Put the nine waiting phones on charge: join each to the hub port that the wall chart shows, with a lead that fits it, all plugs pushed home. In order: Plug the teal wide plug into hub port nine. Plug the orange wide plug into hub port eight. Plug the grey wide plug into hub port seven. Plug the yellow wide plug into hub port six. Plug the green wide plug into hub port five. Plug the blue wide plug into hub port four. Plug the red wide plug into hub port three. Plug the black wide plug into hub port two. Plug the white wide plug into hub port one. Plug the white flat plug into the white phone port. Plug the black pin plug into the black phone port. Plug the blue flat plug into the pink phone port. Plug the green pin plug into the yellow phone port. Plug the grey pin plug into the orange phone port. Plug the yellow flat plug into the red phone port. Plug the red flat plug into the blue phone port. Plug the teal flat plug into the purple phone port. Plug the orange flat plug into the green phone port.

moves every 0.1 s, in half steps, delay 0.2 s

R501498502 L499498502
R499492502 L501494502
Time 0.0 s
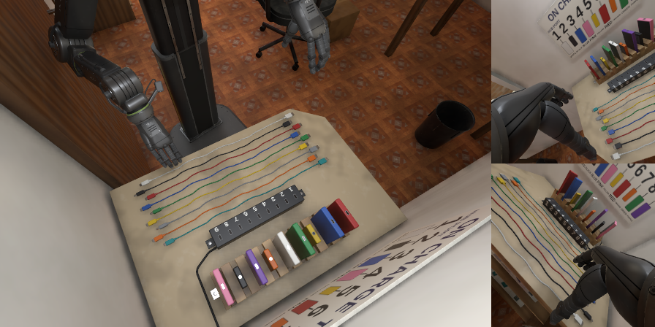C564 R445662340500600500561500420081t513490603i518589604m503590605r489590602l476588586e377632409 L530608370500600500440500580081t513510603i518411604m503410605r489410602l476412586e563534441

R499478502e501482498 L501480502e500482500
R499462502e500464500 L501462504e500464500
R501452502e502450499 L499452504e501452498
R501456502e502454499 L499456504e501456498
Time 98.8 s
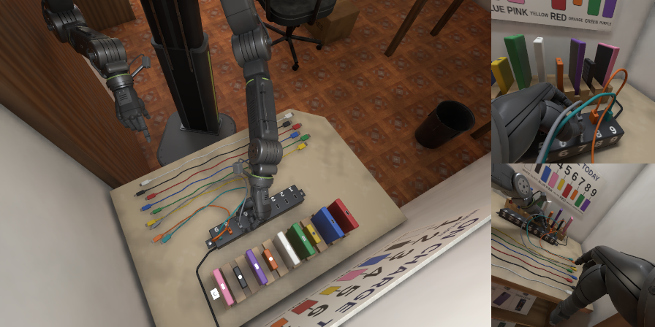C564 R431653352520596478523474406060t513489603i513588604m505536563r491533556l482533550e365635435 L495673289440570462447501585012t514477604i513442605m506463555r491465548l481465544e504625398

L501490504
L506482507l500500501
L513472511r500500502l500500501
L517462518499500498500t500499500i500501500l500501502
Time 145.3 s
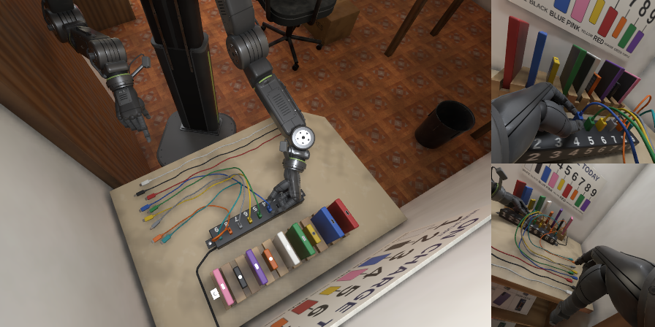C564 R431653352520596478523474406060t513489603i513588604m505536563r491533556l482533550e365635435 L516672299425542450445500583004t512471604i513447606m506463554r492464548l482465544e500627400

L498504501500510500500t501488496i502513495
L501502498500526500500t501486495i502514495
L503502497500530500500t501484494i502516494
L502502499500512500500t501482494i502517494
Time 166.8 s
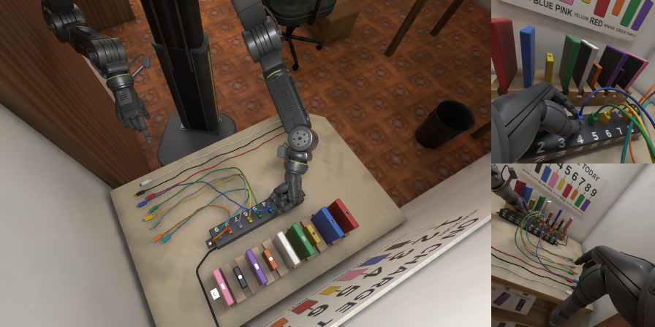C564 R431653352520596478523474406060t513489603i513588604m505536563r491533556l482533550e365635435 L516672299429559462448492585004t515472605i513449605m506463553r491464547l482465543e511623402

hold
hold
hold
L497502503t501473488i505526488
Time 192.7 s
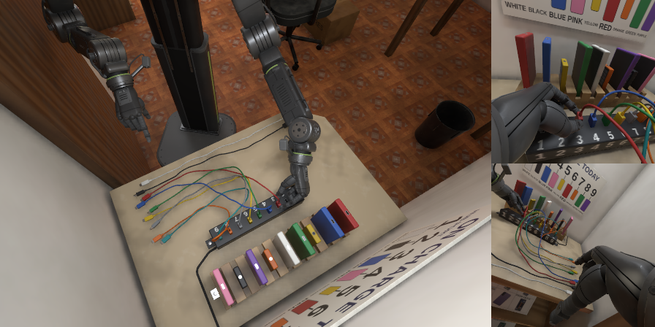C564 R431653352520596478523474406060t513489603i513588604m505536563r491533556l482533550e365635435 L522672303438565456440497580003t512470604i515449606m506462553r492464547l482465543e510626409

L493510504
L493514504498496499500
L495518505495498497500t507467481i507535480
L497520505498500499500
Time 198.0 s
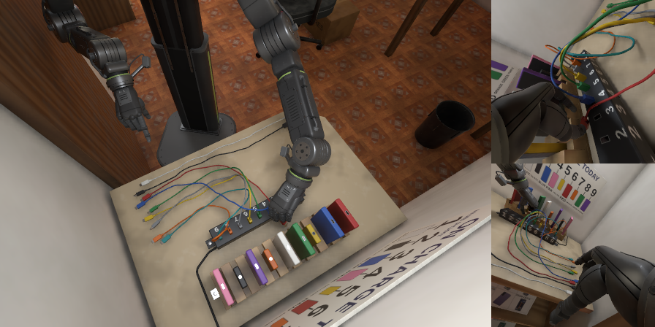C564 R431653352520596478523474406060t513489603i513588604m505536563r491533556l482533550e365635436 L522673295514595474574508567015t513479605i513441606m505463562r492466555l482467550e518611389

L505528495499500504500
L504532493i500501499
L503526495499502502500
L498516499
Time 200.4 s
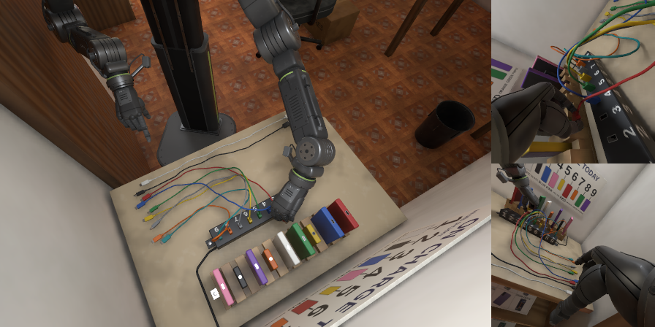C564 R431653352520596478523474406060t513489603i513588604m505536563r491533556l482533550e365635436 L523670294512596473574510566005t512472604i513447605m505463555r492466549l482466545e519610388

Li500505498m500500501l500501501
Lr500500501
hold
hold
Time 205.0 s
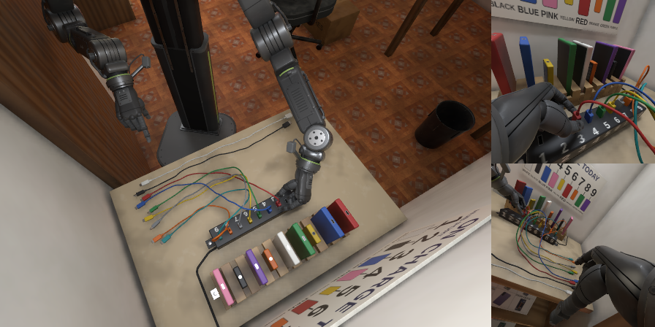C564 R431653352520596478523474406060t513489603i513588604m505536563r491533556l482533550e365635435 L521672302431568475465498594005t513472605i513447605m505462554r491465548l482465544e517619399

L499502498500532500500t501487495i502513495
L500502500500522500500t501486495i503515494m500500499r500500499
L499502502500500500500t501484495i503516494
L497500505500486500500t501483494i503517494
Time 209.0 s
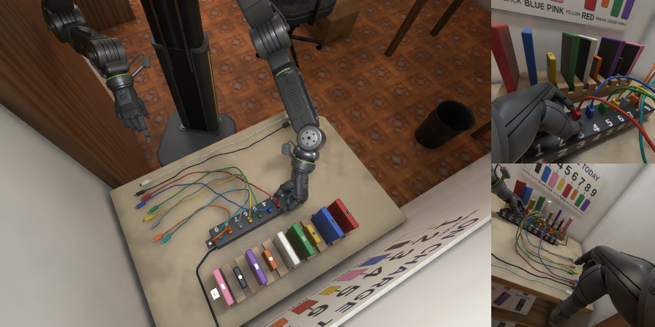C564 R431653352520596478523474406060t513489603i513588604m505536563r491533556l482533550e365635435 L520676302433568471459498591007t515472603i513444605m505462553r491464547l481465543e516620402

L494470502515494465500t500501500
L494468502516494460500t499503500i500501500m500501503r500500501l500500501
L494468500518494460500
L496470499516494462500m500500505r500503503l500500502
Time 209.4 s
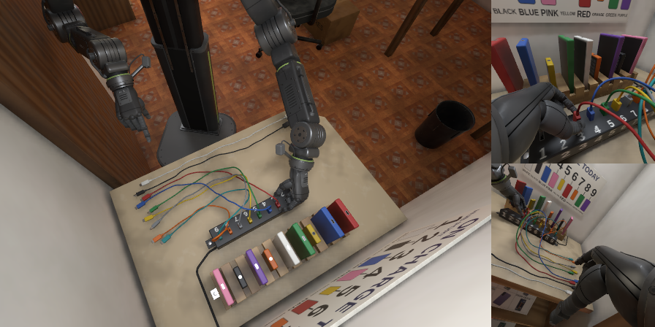C564 R431653352520596478523474406060t513489603i513588604m505536563r491533556l482533550e365635435 L521673302444579475456498590008t515474604i513444605m505462553r491464547l481465543e520619405

L498478499511496474500m500500504r500502503
Lt499501501m500500504r500502503l501502503
Li499500500m500501503l501501502
Lm500501503r500499503
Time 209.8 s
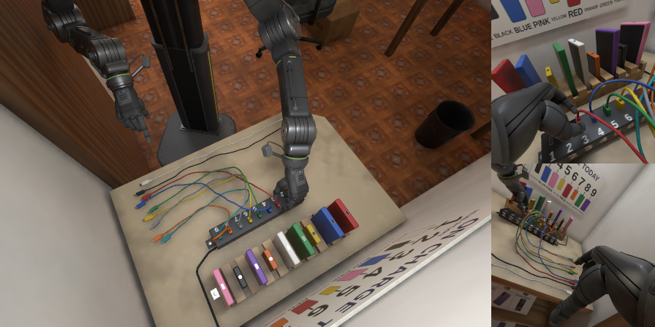C564 R431653352520596478523474406060t513489603i513588604m505536563r491533556l482533550e365635435 L521669302462590480454500589010t514476604i513445605m505463558r492466550l481465545e522618406

Lt499500500m500500502r500499503l500500501
Ll500500501
L496498501m500499501r500500502l500500501
L494500500t499499500l501501503
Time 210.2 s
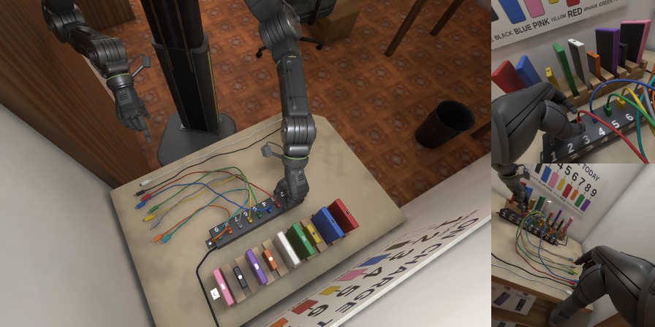C564 R431653352520596478523474406060t513489603i513588604m505536563r491533556l482533550e365635435 L521669302462591481454500589010t513477605i513445605m505464561r492466554l482466547e522618406

Lt500495500i501505500
L496500501t500495500m500500501r500500501
Lt500495500i500505500
Lt500495500i500505500
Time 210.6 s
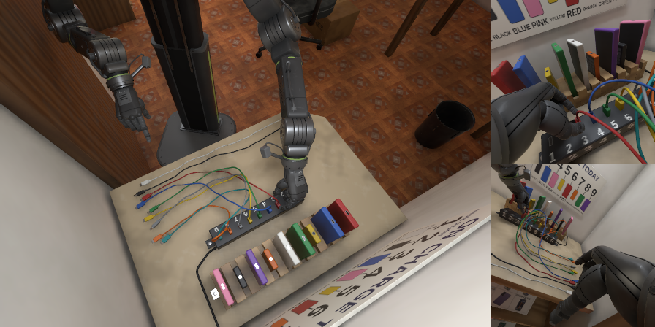C564 R431653352520596478523474406060t513489603i513588604m505536563r491533556l482533550e365635435 L521669302462591481454500589007t513474605i513447605m505463562r492466555l482467550e522618406

Lt500495500i500505500
Lt500495500i501506500
Lt500495500i501506500
Lt500496499
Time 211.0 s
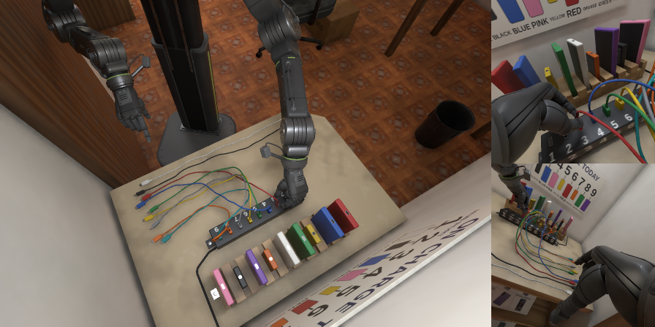C564 R431653352520596478523474406060t513489603i513588604m505536563r491533556l482533550e365635435 L521669302462591481454500589000t513469605i513453606m505464563r492466556l482467550e522618405

Lt501489496i502511496m500500498r500500498l500500498
Lt501484494i502515494m500500497
Li502515494r500500497
Lm500500497l501500498
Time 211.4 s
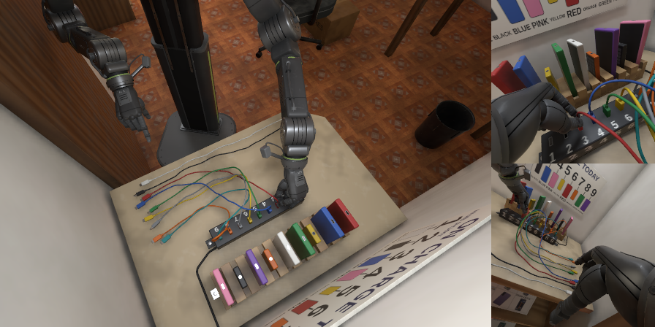C564 R431653352520596478523474406060t513489603i513588604m505536563r491533556l482533550e365635435 L521669302462591481454500589000t513468605i514456606m505463562r492466555l482467549e522618405

Lm500500497r500500498
Lt500486496i496507497r500500498l501500498
Lt499489498i494503499m500500497r500500498l500500498
Lt500489497r500500498
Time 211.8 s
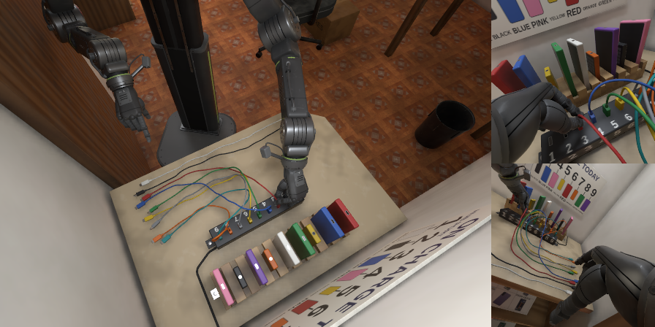C564 R431653352520596478523474406060t513489603i513588604m505536563r491533556l482533550e365635435 L521669302462591481454500589000t513468605i521461604m505463558r492466552l483467547e522618406

Lt502487497i499507497r500499498l500499499
Lt503488497i501507497
Lt503487497i501508497
Lt503484495i502511495l500499499
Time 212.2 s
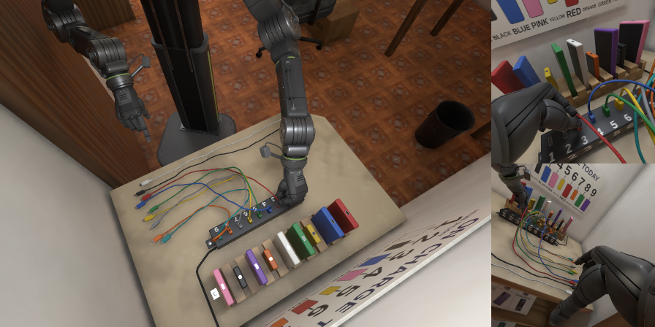C564 R431653352520595478523474406060t513489603i513588604m505536563r491533556l482533550e365635435 L520669302462591481454500589000t510468606i514458605m505463555r492466550l482467545e522618405

L501502504498498501500t503482495i502513495m500499499r500499499
Lt503481494i502514494m500499498r500499498l500499499
L499504504t503479493i502516493l500499499
L499506502t502479493
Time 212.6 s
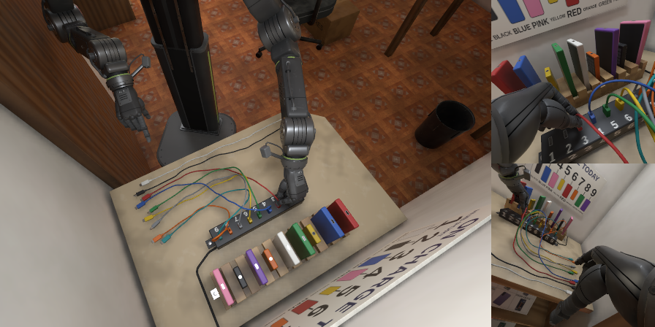C564 R431653352520595478523474406060t513489603i513588604m505536563r491533556l482533550e365635435 L521669302462590480453500588000t512467606i516459605m505463555r492465549l482466544e522618406

L499508502m500500499r499499499l500500499
L499512502i502517492
L501514504
L501514502
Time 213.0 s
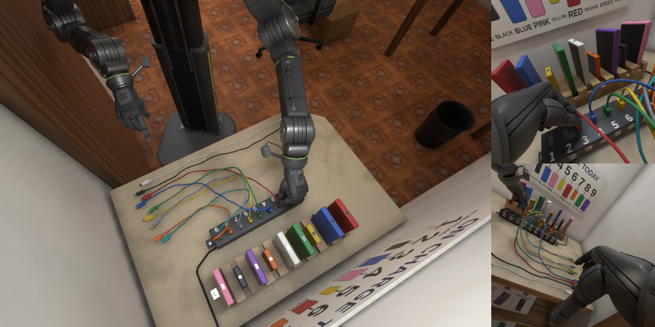C564 R431653352520595478523474406060t513489603i513588604m505536563r491533556l482533550e365635435 L521669302462590479453500588000t511466606i515458605m505462553r492464547l482465543e522618406

hold
hold
L497512503
hold
hold
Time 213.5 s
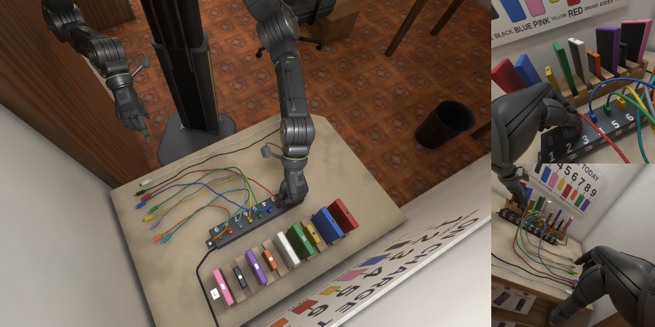C564 R431652352520595478523474406060t513489603i513588604m505536563r491533556l482533550e365635435 L521670302462590479453501588000t511467606i515458605m505462553r491464547l482465543e521618405

hold
L499504502
L499498502i502516493
L499496502t502487496i501509496m500500502r500500501l500500501
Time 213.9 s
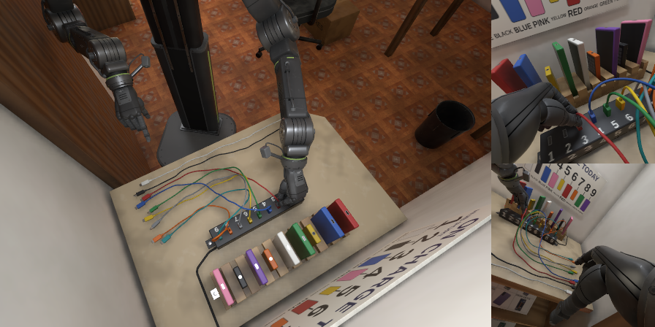C564 R431653352520595478523474406060t513489603i513588604m505536563r491533556l482533550e365635435 L521670302462590479453501588000t511467606i515458605m505462553r491464547l482465543e521618405

Lt501502499i499495500m500500504r500501503l500501503
Lt501511499i497483501m500500507r501503506l501503505
Lt502513498i498484500r500502506l501502505
Lt501513498i498485499m500500503r500501504
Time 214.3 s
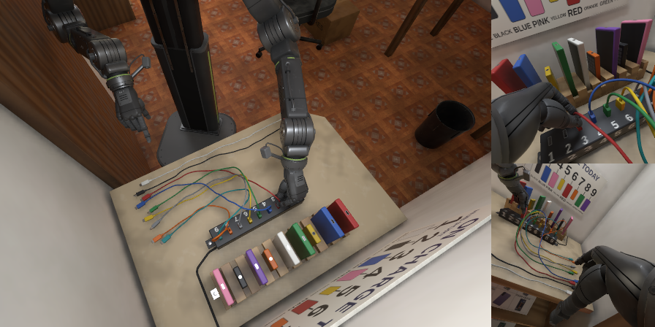C564 R431653352520596478523474406060t513489603i513588604m505536563r491533556l482533550e365635435 L521670302462590480453500588000t512467606i514456605m505463556r491465549l481466545e522618406

Lt500506499i499496499m500500502l500500502
Lt500501500r500500502
Li500502501
L501492504m500500501
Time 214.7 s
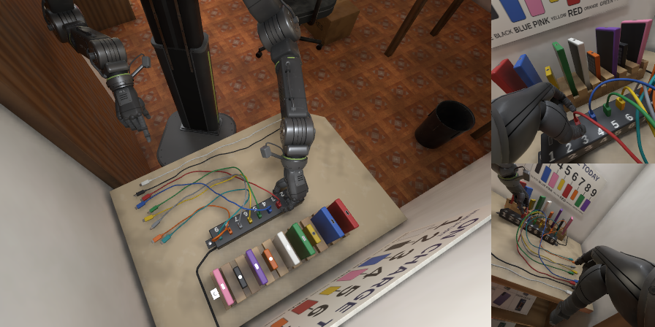C564 R431653352520596478523474406060t513489603i513588604m505536563r491533556l482533550e365635435 L521670302462590480453500588016t513480604i512441605m506463561r491466555l482468549e522618406

L506484507
L513472511
L521462515499500496500t499499500i500502499m500501501
L529460515492500488500t500496500i501506499m500501500r500500499
L531466521485500477500t500499500i500501500m500500501r500500499
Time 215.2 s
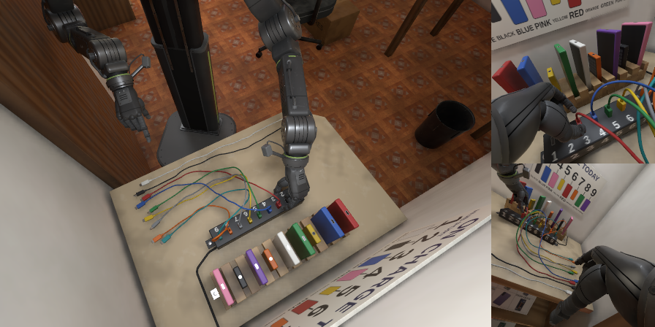C564 R431653352520596478523474406060t513489603i513588604m505536563r491533556l482533550e365635435 L522668303462590480453500588014t513479604i512442606m506463562r492466556l482468550e523618407

L526486547482500466500r501500500
L516504581482498459500r500500501
L508522610486496456500
L503528628490494455500
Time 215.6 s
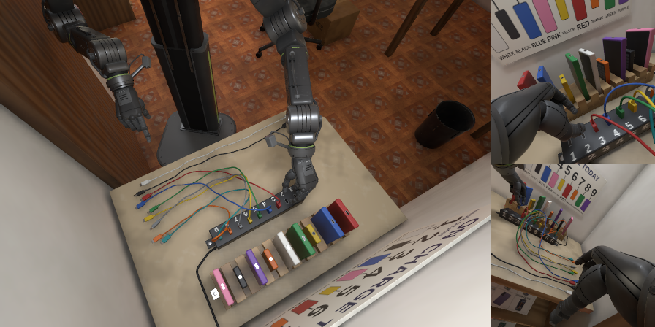C564 R431653352520596478523474406060t513489603i513588604m505536563r491533556l482533550e365635435 L527663306472592474453511588011t513477604i513444605m506463562r492466555l482468550e526617413

L501530637498492457500
L501530639507490459500
L503528636518488462500
L501526631528486465500
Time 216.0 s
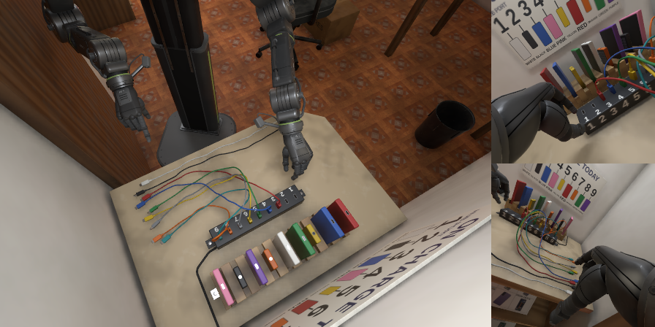C564 R431653352520596478523474406060t513489603i513588604m505536563r491533556l482533550e365635435 L529667325497594467456528585012t513478604i513444605m506463563r492466556l482468550e520623434

L501520622535484469500
L501518614539484475500
L500516604541482476500e479494543
L500520598542482478500
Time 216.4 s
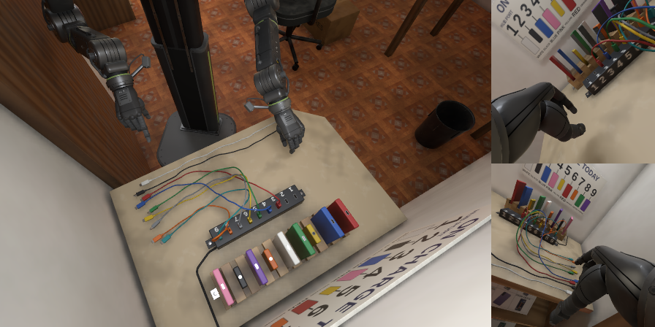C564 R431653352520596478523474406060t513489603i513588604m505536563r491533556l482533550e365635435 L531671347519596480456526586012t513478604i513444605m506463563r492466556l482468550e512625451

L499524587542482478500
L497532580542484480500
L497538563540486480500
L496540545537488483500e470520483
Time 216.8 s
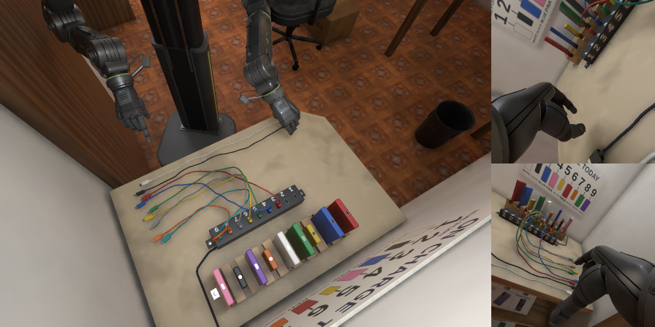C564 R431653352520596478523474406060t513489603i513588604m505536563r491533556l482533550e365635435 L532674364532594504450513586012t513478604i513444605m506463563r492466556l482468550e508624458

L497530526524492489500e474518482
L497516511513496494500
L497504505
hold
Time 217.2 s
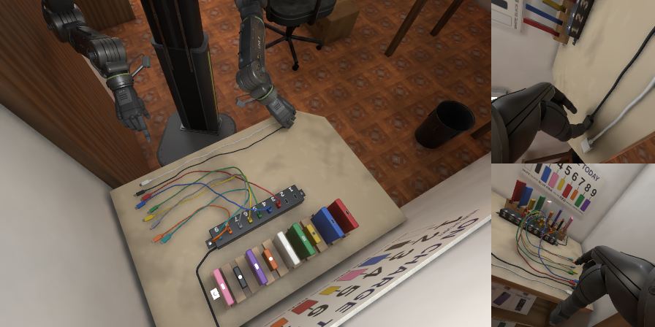C564 R431653352520596478523474406060t513489603i513588604m505536563r491533556l482533550e365635435 L532680374541588526445501583012t513478604i513444605m506463563r492466556l482468550e504627456

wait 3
L500500500
hold
L500500500
hold
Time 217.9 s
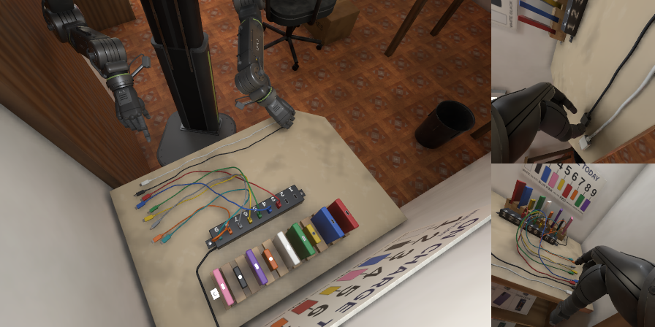C564 R431653352520596478523474406060t513489603i513588604m505536563r491533556l482533550e365635435 L532681374541587528444500583012t513478604i513444605m506463563r492466556l482468550e503627456

hold
L499516502
L499530502
L499536502
L498530501
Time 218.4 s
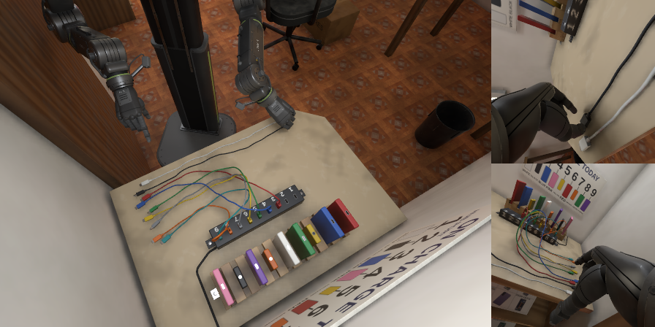C564 R431653352520596478523474406060t513489603i513588604m505536563r491533556l482533550e365635435 L532681374541587528444500583012t513478604i513444605m506463563r492466556l482468550e503628455

L499518502
L499516502500500500500
hold
L501516502
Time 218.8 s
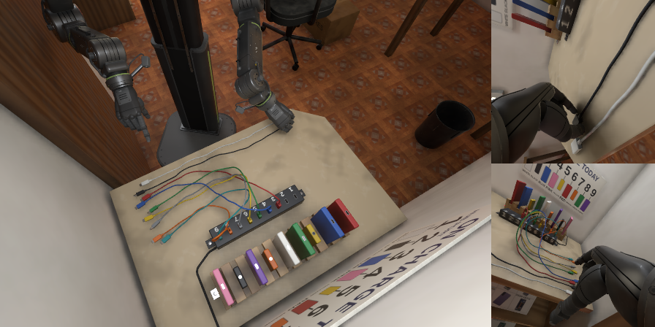C564 R431652352520595478523474406060t513489603i513588604m505536563r491533556l482533550e365635435 L532685374542586528444501583012t512478604i512444605m506463563r492466556l482468550e502628454

Lt502501501
hold
L501512502504500499500i501501500
L501506502508500492500t503501501
L500506500513500486500
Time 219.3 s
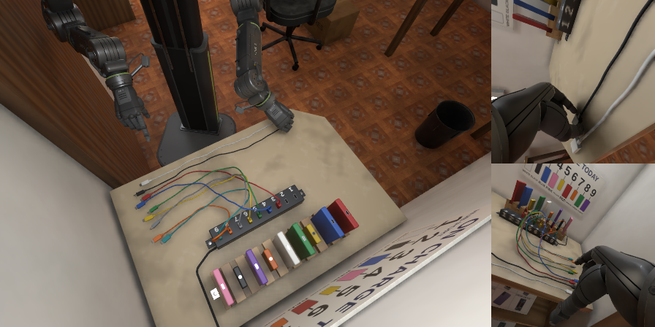C564 R431652353520595478523473406060t513489603i513588604m505536563r491533556l482533550e365635435 L532685374542586527444501583012t511477604i512443605m506463563r492466556l482468550e501628454

L498510501515502481500t504502501
L498512501514502484500
L499514502
L501514504t502494500i501505500
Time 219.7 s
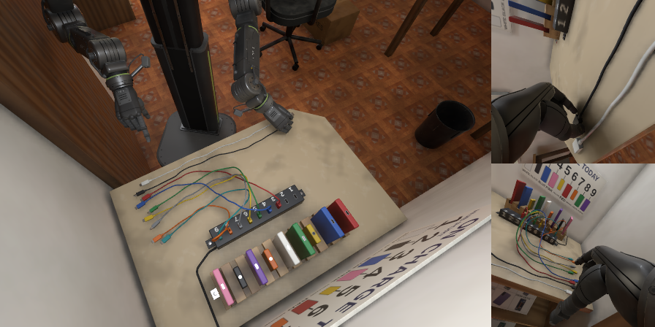C564 R431653352520595478523474406060t513489603i513588604m505536563r491533556l482533550e365635435 L532685374548581532444501583012t511478605i513444605m506463563r492466556l482468550e500630452

L502514506502500499500
Lt502493500
Lt502492500i501507500
Lt502493499
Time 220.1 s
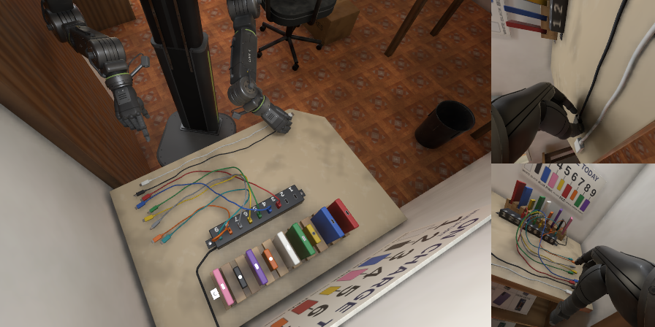C564 R431652352520595478523473406060t513489603i513588604m505536563r491533556l482533550e365635435 L532685373553578534444501583010t511476605i512444606m506463563r492466556l482468550e500630450

Lt502492499i501508499
Lt502494498i501507498r500500499
L504514505t502490497i502512496m500500498r500500498l500499499
Lt503486495i503516495m500500497r500500497l501500498
